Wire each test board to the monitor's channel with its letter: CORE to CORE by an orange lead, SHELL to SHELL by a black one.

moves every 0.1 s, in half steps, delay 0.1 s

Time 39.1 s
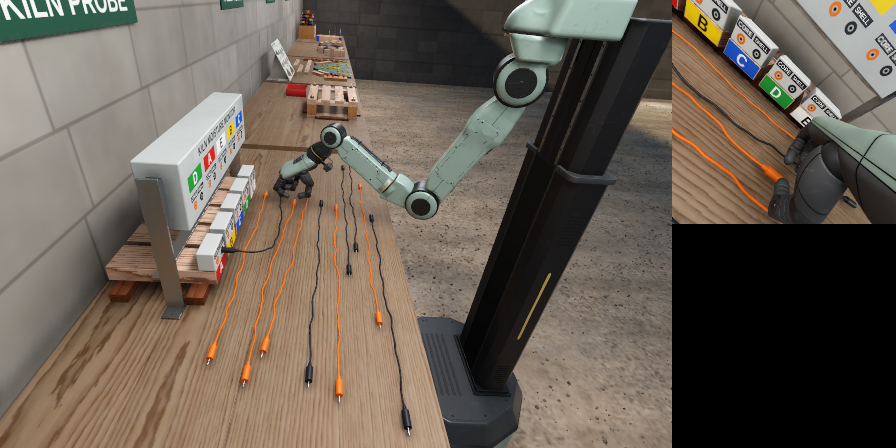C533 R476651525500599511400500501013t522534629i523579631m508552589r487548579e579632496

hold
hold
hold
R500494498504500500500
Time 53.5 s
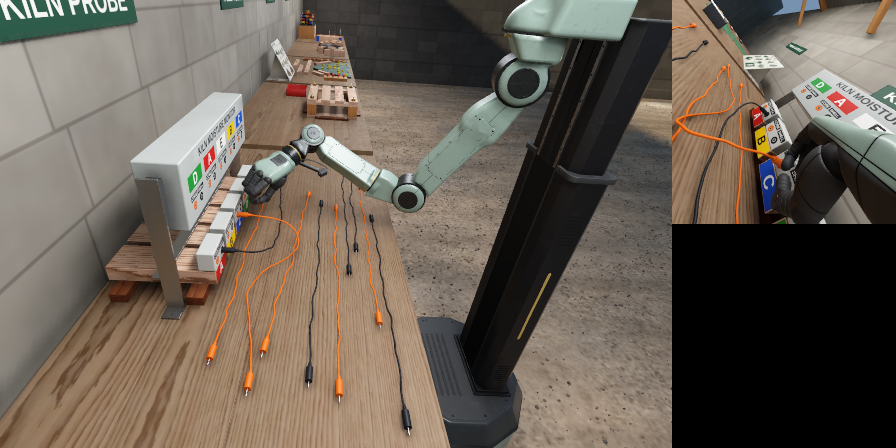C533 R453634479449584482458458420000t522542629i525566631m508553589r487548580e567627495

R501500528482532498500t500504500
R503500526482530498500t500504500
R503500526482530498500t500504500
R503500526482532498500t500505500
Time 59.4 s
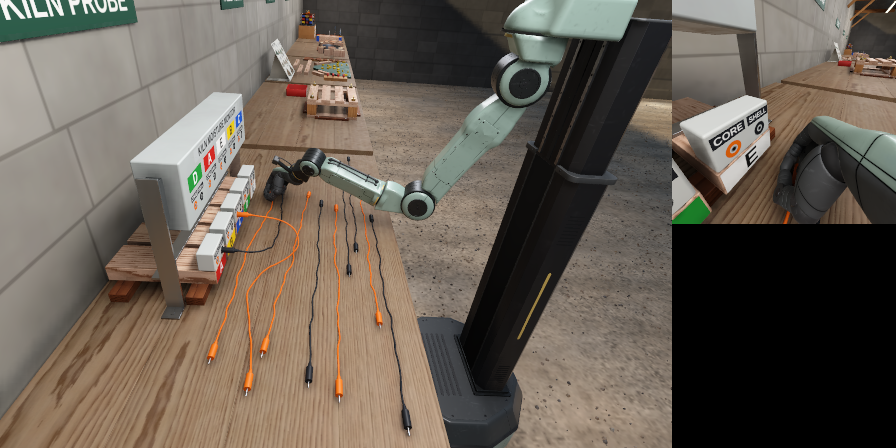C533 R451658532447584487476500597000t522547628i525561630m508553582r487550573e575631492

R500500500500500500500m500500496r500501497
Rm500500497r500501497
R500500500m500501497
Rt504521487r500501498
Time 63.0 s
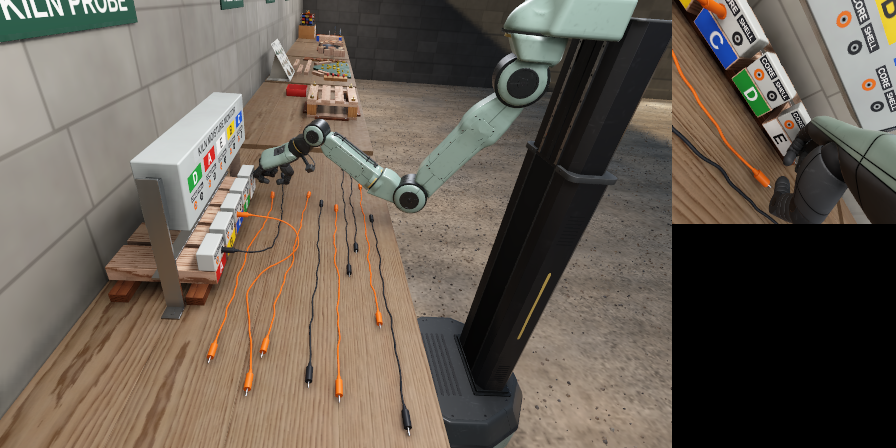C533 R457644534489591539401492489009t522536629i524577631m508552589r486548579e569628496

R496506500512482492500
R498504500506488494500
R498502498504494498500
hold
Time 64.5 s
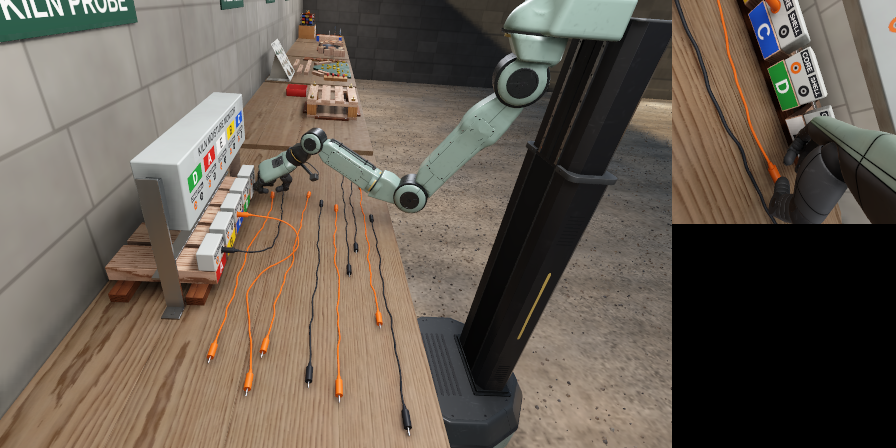C533 R456654534486588546405500470010t522536629i523578631m508553589r486548579e569628497

R502522500
Ri501495500
Ri501495500
Ri501495500
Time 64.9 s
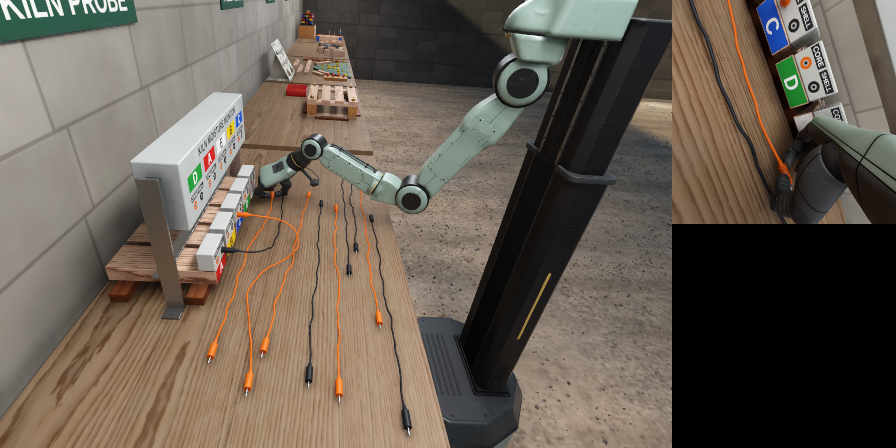C533 R456657535485588546405500469003t522540629i524573630m508552589r486548579e571629497

Rt500498500i499500500
Rt500503498i500497498m500500499r500500499
Rt501508496i501492496m500500496r500500497
Rt501513494i502488494r500500496
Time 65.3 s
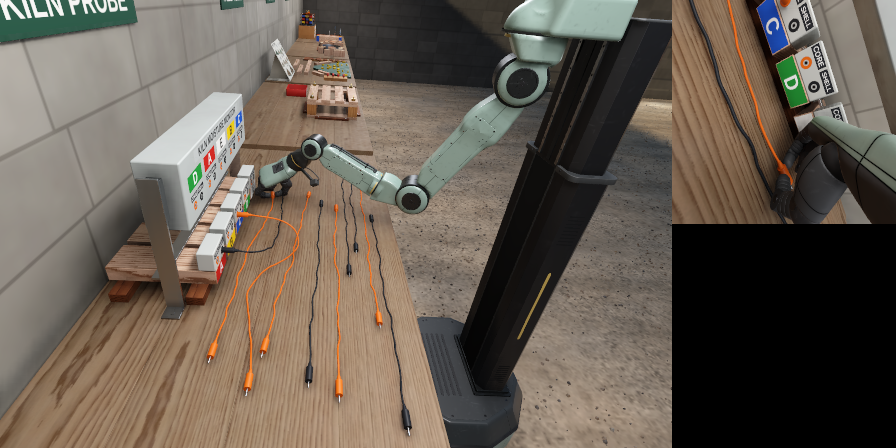C533 R456658535485588546405500469002t522541628i524570629m508553589r486548579e571629497

R500504500m500500496
Rt502513494i502488495m500500496r500500497
Rm500500496r500500497
Rt502512494i502489495m500500496r500500497
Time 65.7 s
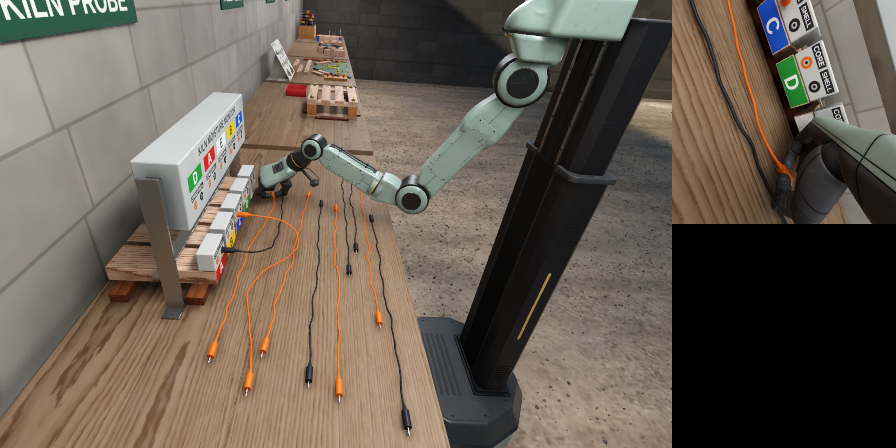C533 R456658534485588546405500469001t522541628i525569629m508553583r487548575e571629497

R502500502t502512494i502490495m500500496r500501497
R504492500500498500500t502511495i502491496m500500496r500501497
R508478498t501510495i501492496m500500497r500501497
R510462494500494500500t501506497i500496498m500501497r500501497
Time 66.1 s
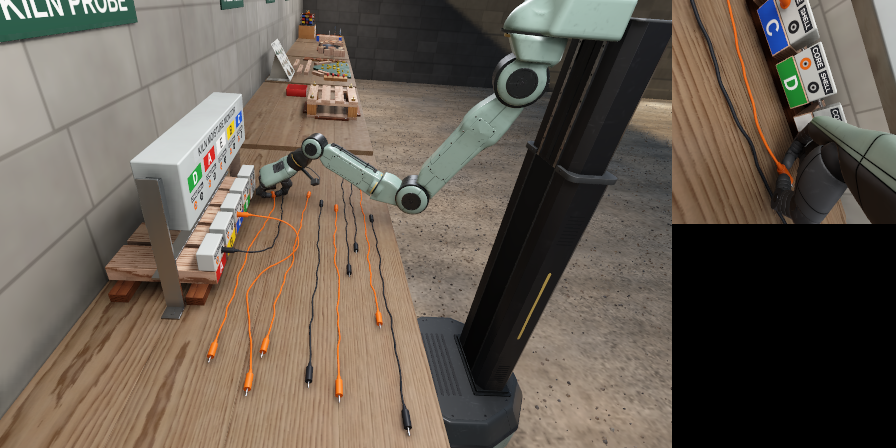C533 R457656534485588545405500468001t522541629i525569630m508553578r486549571e571629497

R512452488498488500500t501504498i500497499
R511450480498480500500t501505498m500501498r500501498
R507454472496472502500t501506497i501496498r500502499
R503460466494468502500t501507497i501494498
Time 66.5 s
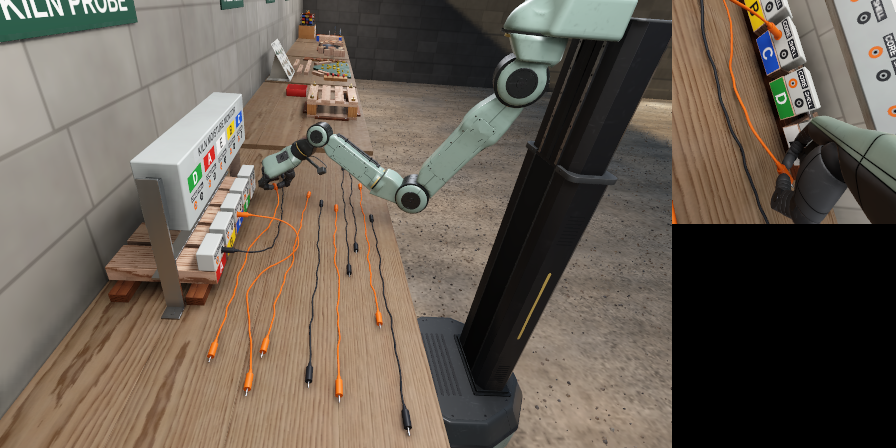C533 R459646531479588542410499457001t522541629i524569630m508554576r486550568e571629498

R501466464494466502500t501508496i501493497
R499474464494466500500t501509496
R497480464494466500500t502510495i502492496
R497484464492464502500
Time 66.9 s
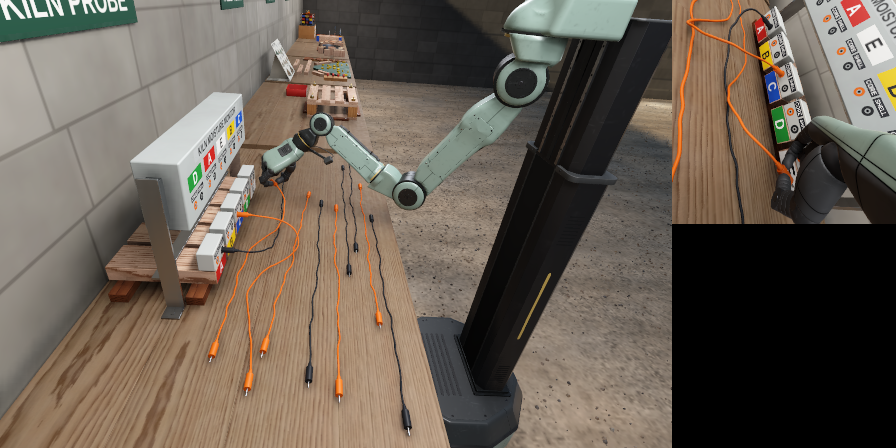C533 R459639522468589532423496436001t522541629i524569630m508554575r486552568e569627500

R499490464492464502500t502511495i502490496
R499492466492466502500
R499496466494466502500
R499498464494464502500
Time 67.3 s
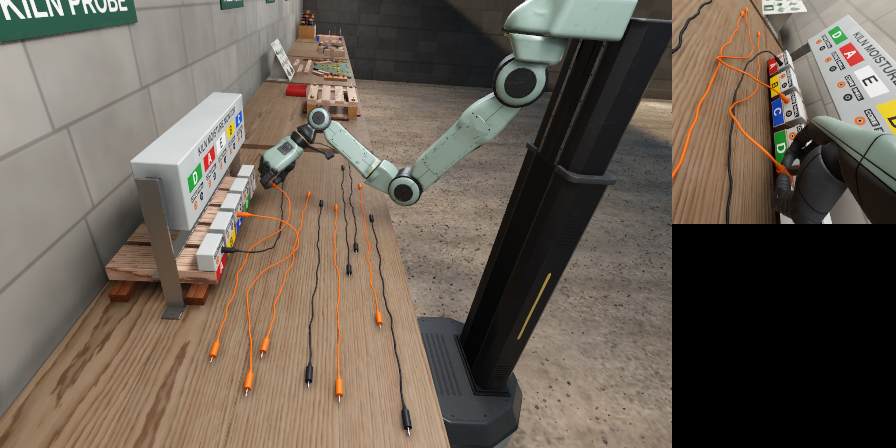C533 R458637514460590518443491418001t522541629i525568631m508554575r486552568e566625502

R499498464492464500500
R497498466492466500500
R497500466494466502500
R497498464494466502500
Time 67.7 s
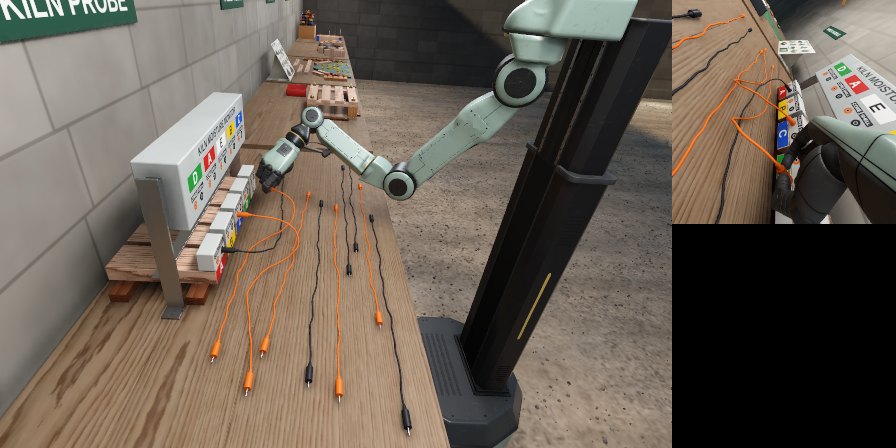C533 R457637506456590503467487407001t522541629i525568631m508554575r486552568e562622504

R497498464494466502500
R495498468494468502500
R489500472494472500500
R483504478496478500500
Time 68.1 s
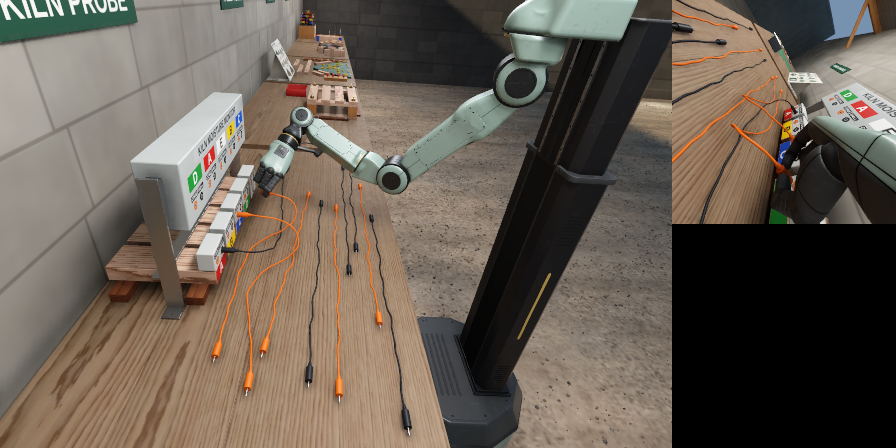C533 R456637497456589488492482402001t522541629i525568631m508554575r486552568e556617506

R478510487498486500500
R480512493498494500500
R484508498t502509496i501494496
R490504500t502506498i500496498r500500499
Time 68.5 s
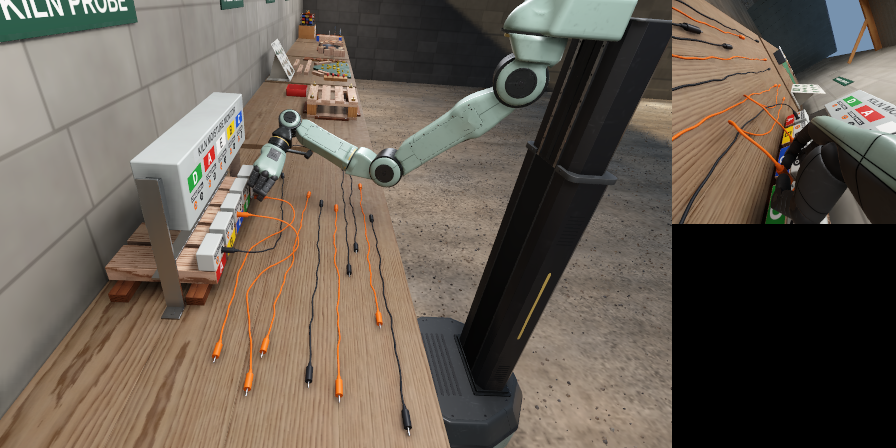C533 R452639494458589482501480402001t522541629i525568631m508554575r486552568e550612506

hold
Rt501506497
hold
hold
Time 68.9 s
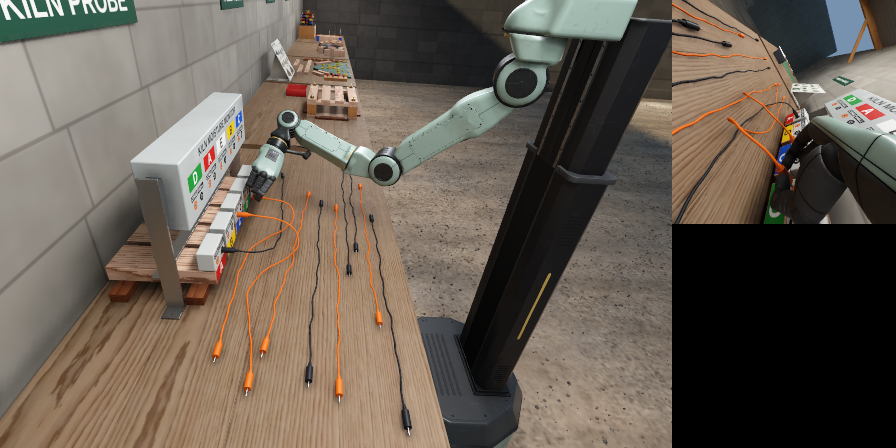C533 R451639494457589482501480402001t523541629i525568631m508554575r486552567e549611507

hold
hold
hold
R496500498504494504500t501507497r500500501
R494500498506492506500t501508496i501494497
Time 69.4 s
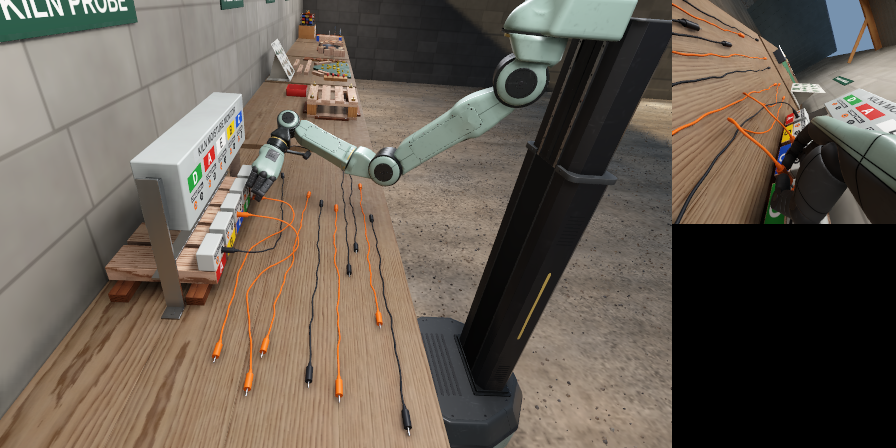C533 R451639494457589482501481402001t522541629i525568631m508554575r486552567e549611507

R490500498504494504500
R488500500
R488498500
R490500500
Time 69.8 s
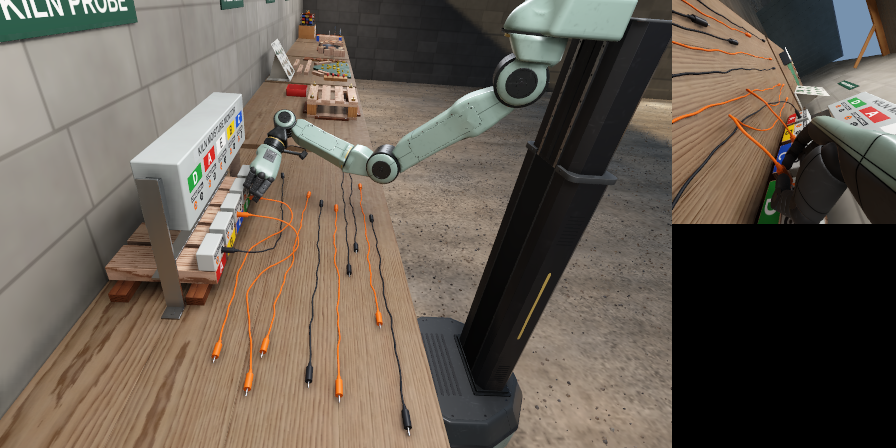C533 R449639494456588482505483402001t522541629i524568631m508554575r486552568e547609506

R494500500
hold
Rt501509496
R498500500t501510495i501492496
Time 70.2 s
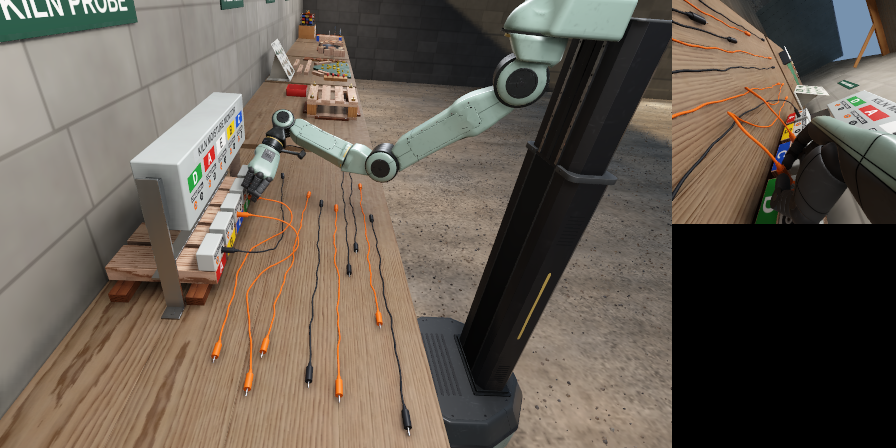C533 R448639494455588483505483402001t523541629i524568631m508554575r486552568e546608507

Rt502512494i502491495
Rt502513493i502489494
Rt502517491i503486492m500500501
R498500500t502518490i503485491
Rt501514493i502489494m500501500r500500499
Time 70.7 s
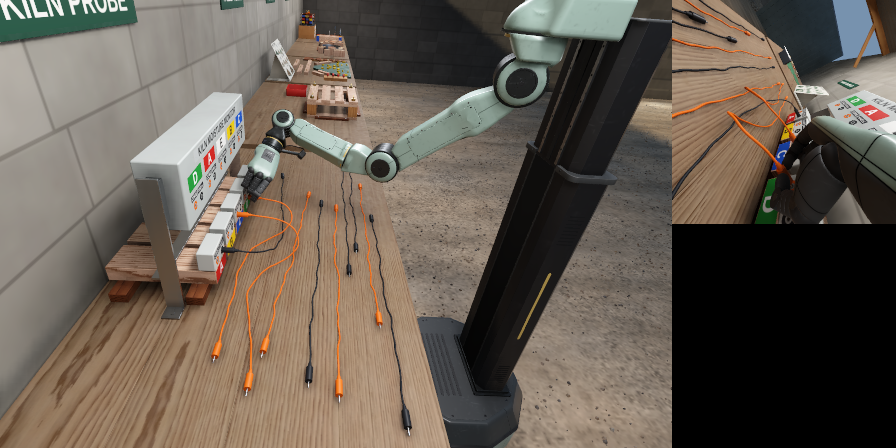C533 R448639494455588483505483402001t523541629i525568630m508554575r486552568e546608507

R498498500t501515492i501489493m500500499
Rt501517491i501486492
Rt502520489i502484490
R496500500t503522487i503482488
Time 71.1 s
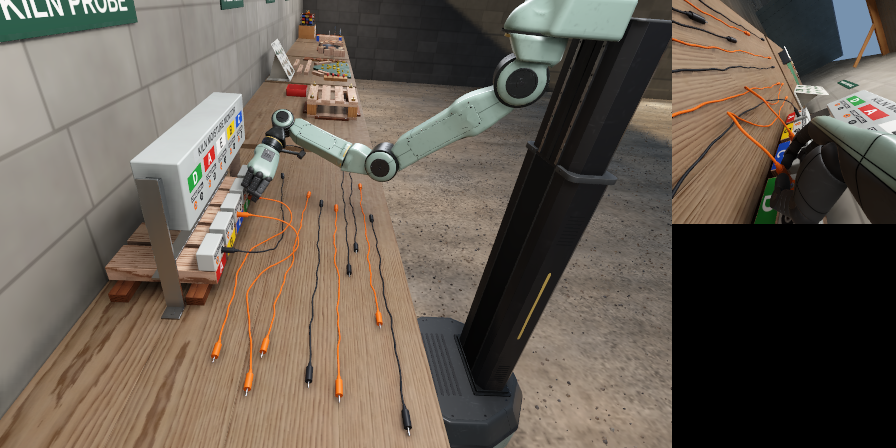C533 R447639494456588483505483402001t523541629i526568630m508554575r486552567e546608507

R494500500t503525485i504480486m500500501r500500501
R492498500t503527483i504478484
R490498500
R490500500i505478485
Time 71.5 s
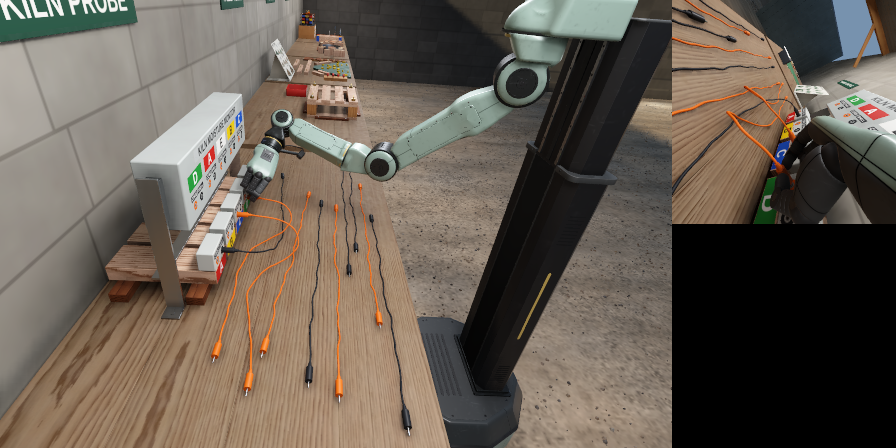C533 R447639494456588482505483402001t523541630i525568630m508554576r486552567e546607507

hold
hold
hold
hold
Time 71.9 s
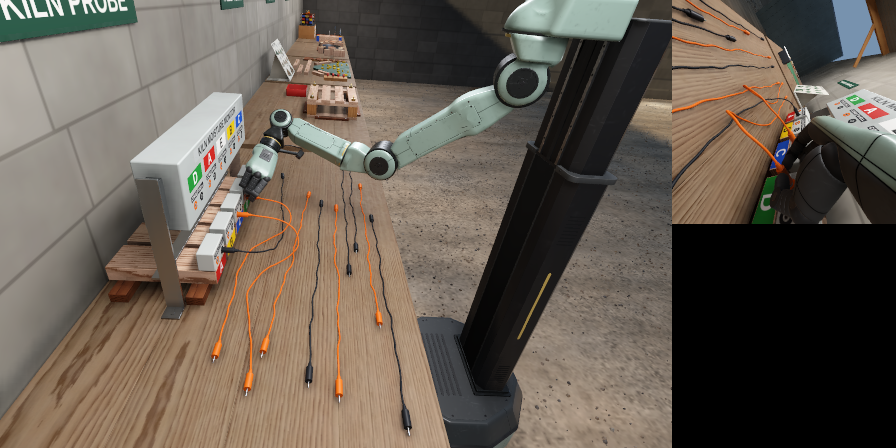C533 R446639494456588482505483402001t524541630i525568630m508554576r486552568e545607507

R492500502t502521488i504483490
Rt500508496i501494497
Rt499499500i500500499
R498502500i500501500
